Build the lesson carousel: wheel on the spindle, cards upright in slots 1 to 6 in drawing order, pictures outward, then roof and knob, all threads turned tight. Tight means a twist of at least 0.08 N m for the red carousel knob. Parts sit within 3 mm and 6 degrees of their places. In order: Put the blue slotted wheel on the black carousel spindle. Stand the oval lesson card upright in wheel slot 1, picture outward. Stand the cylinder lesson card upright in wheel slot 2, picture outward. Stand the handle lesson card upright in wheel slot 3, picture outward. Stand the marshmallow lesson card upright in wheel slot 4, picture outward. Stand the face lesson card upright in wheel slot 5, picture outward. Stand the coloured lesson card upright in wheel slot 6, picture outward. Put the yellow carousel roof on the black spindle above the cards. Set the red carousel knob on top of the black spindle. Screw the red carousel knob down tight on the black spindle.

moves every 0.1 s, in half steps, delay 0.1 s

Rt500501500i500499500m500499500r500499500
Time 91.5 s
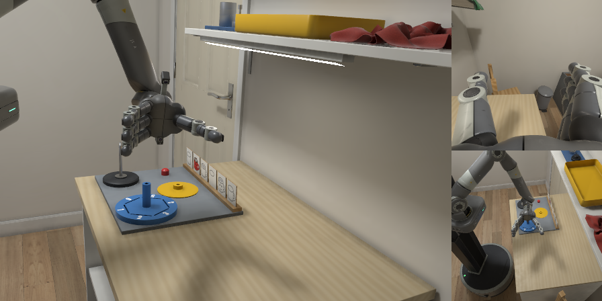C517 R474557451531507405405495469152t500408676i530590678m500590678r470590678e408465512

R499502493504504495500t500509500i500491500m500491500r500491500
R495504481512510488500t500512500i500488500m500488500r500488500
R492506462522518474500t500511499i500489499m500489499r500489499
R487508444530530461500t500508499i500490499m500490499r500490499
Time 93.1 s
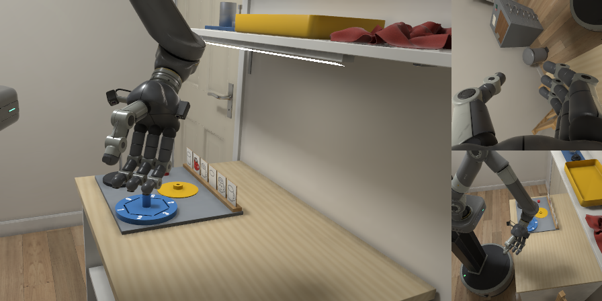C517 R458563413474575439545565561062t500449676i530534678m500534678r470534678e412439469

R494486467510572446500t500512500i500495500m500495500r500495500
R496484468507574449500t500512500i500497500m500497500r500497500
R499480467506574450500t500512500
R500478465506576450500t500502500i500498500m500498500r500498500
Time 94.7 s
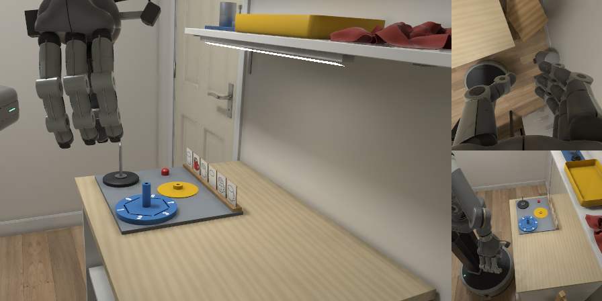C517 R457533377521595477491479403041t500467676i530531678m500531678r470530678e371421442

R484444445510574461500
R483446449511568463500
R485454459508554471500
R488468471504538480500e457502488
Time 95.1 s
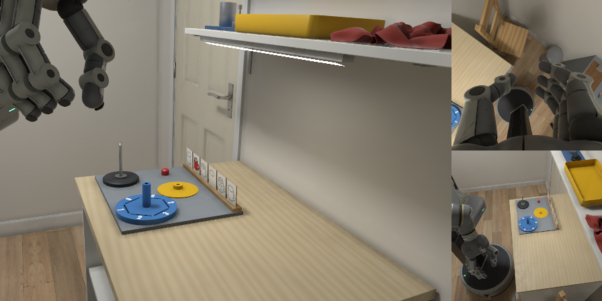C517 R453520365534589470438497421041t500467676i530531678m500531678r470530678e356420438

R494484484503522488500
R498494495
hold
hold
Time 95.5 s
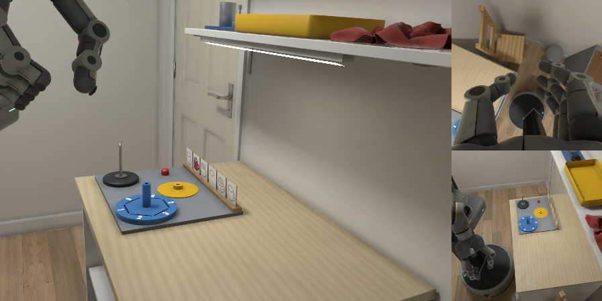C517 R453519363535588469433500426041t500467676i530531678m500531678r470530678e353421437

hold
B500500505
B500500513
R502500501 B500500523
B500500532
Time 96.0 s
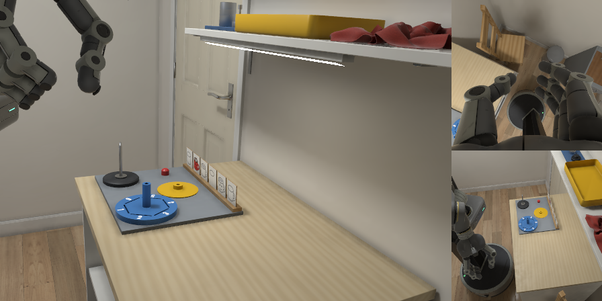C517 R455519366536588470435500424041t500467676i530531678m500531678r470530678e353421437

B500500540
R501500503 B500500547
B500500555
B500500562
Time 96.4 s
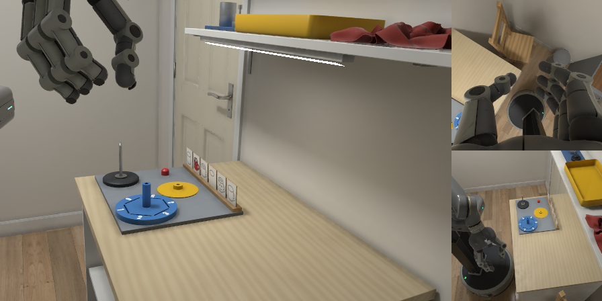C517 R466519385540588476448500415041t500467676i530531678m500531678r470530678e354421439

B500500567
B500500571
B500500574
B500500577
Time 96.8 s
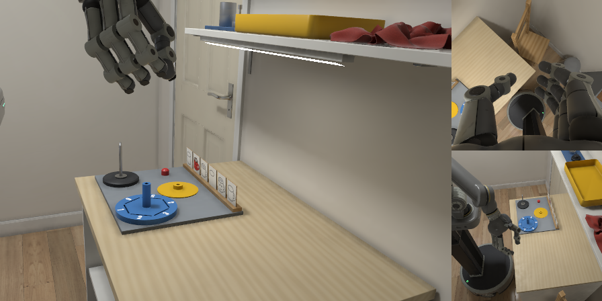C517 R476519413544588485468500405041t500467676i530531678m500531678r470530678e356421441

B500500579
B500500579
B500500578
B500500576
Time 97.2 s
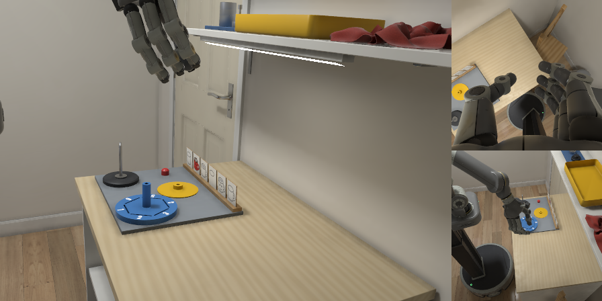C517 R480519446547588496492500400041t500467676i530531678m500531678r470530678e356421444

B500500573
B500500569
B500500564
B500500558
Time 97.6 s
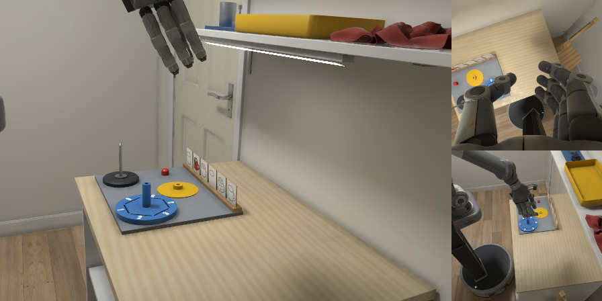C517 R477519475546588506514500401041t500467676i530531678m500531678r470530678e356421447

B500500551
B500500544
B500500536
B500500527
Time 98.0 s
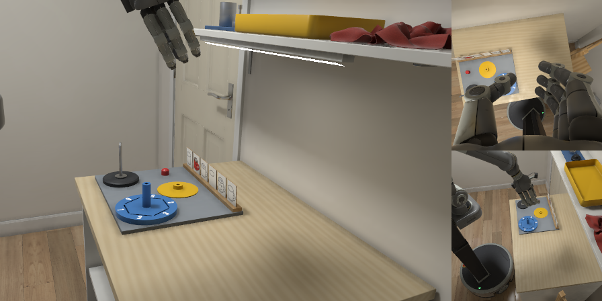C517 R472519492545588512526500403041t500467676i530531678m500531678r470530678e356421448

R501500498 B500500518
B500500509
R501500498 B503500509
B511500521
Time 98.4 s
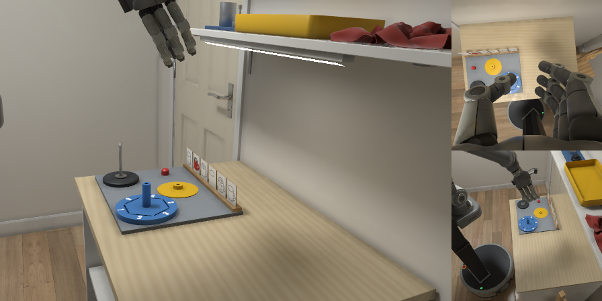C517 R470519499545588515531500405041t500467676i530531678m500531678r470530678e356421449

B519501538
B524501548
R499500506 B524501547
B519501537
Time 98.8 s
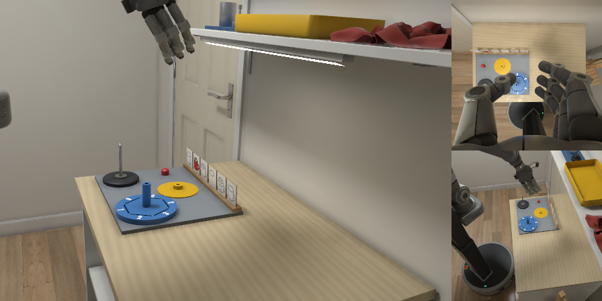C517 R465519524542588520544500410041t500467676i530531678m500531678r470530678e359421460

R500498496 B510500520
hold
hold
hold
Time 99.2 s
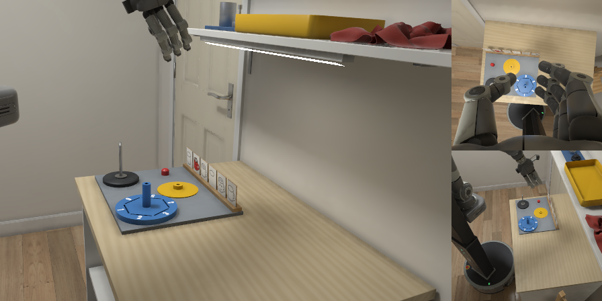C517 R463518530541588522547500412041t500467676i530531678m500531678r470530678e360421462

hold
R500500500
hold
R501500498
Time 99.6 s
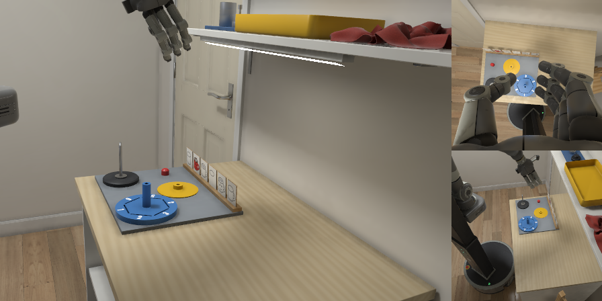C517 R463518530541588522547500412041t500467676i530531678m500531678r470530678e360421462

hold
hold
hold
R500502500
R500510500e500510500
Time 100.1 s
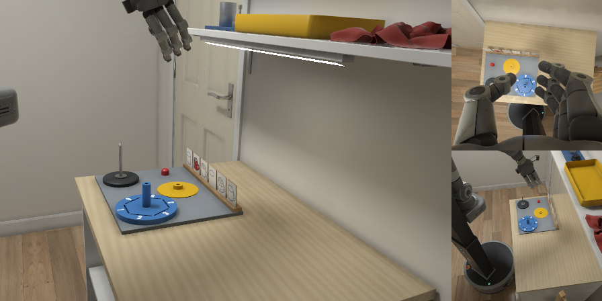C517 R463519530541588522547500412041t500467676i530531678m500531678r470530678e360421462

R500520500e501522498
R500528500e499532497
R500536500e500538500
R500544500e501540503
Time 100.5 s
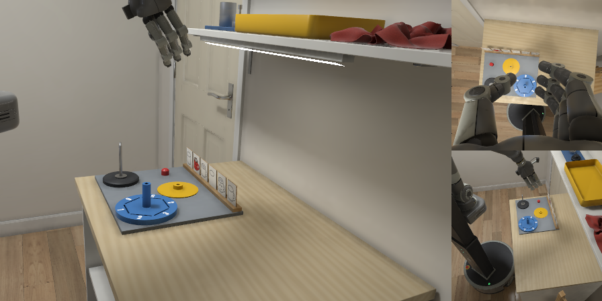C517 R463525530541588522547500412041t500467676i530531678m500531678r470530678e360427462

R500552500e501540507
R500550500e499540506
R500542500e500540500
R500538500e501540498
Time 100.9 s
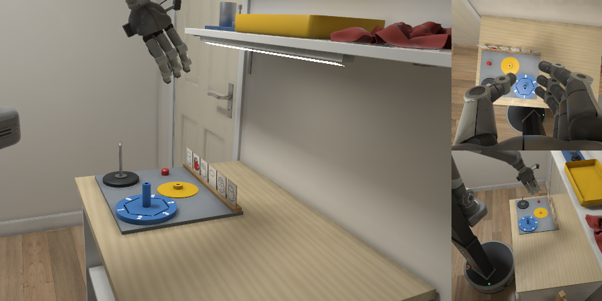C517 R463536530541588522547500412041t500467676i530531678m500531678r470530678e360436463

R501540498e500540500
R500538500e498540499
R500538500e500540500
R500538500e501540498
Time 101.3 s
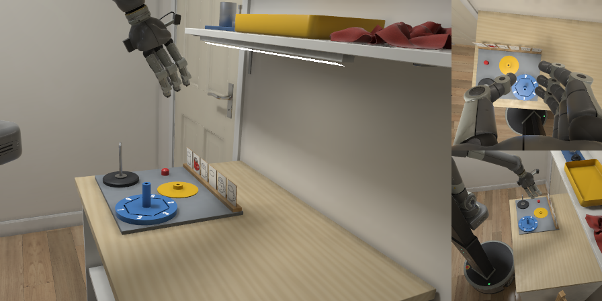C517 R463545530541588522547500412041t500467676i530531678m500531678r470530678e360445463

R500540500e500540500
R500538500e500540500
R500540500e500540500
R500540500e501540498
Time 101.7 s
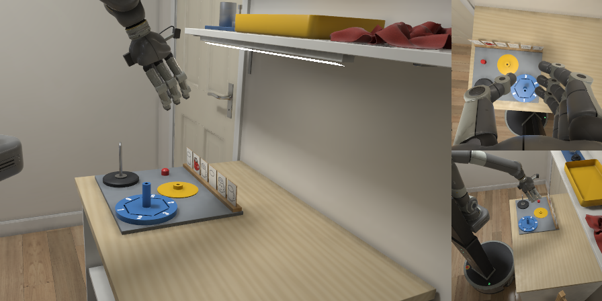C517 R463554530541588522547500412041t500467676i530531678m500531678r470530678e360454463

R500540500e500540500
R500540500e500540500
R500540500e500540500
R500538500e498540499
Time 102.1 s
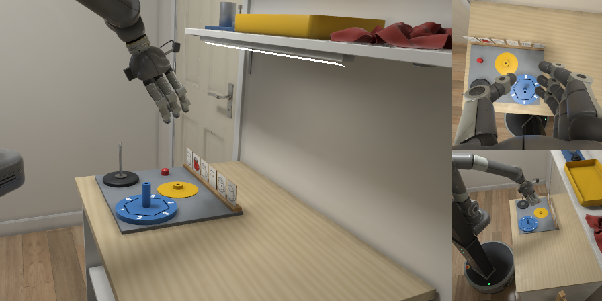C517 R463563530541588522547500412041t500467676i530531678m500531678r470530678e360463463

R500540500e500540500
R500538500e501540498
R500538500e498540499
R498540499e498540499
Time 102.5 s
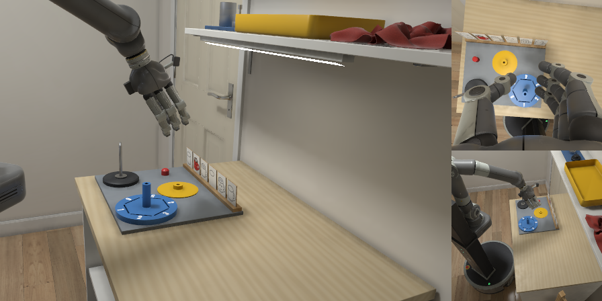C517 R463571530541588522547500412041t500467676i530531678m500531678r470530678e360472463

R498540499e500540500
R500534500e501540498
R500526500e499540493
R500518500e501528494
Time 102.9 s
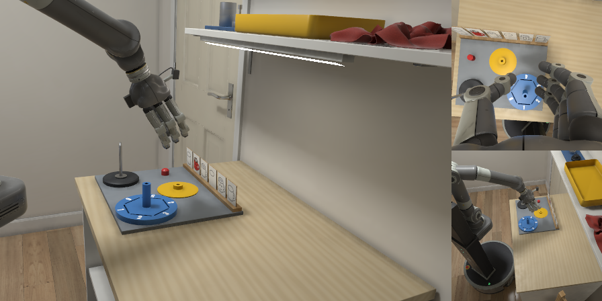C517 R463579530541588522547500412041t500467676i530531678m500531678r470530678e360481462

Re501512498
hold
hold
R489518495499502497500
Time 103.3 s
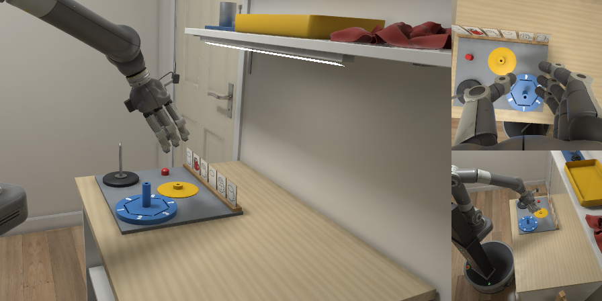C517 R463580530541588522547500412041t500467676i530531678m500531678r470530678e360483462

R477538488498502495500
R465552481499502493500
R456562475498504495500
R453564473497504497500
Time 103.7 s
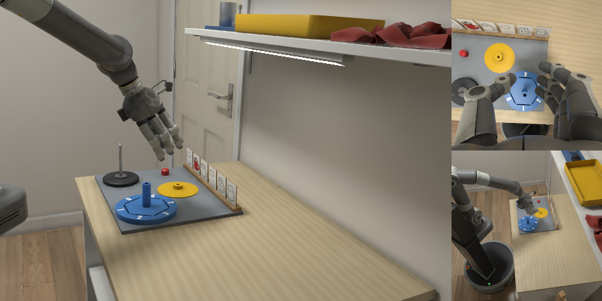C517 R457589527545587520545497411041t500467676i530531678m500531678r470530678e357483459

R455560474
R464546478
R474532485
R485518494
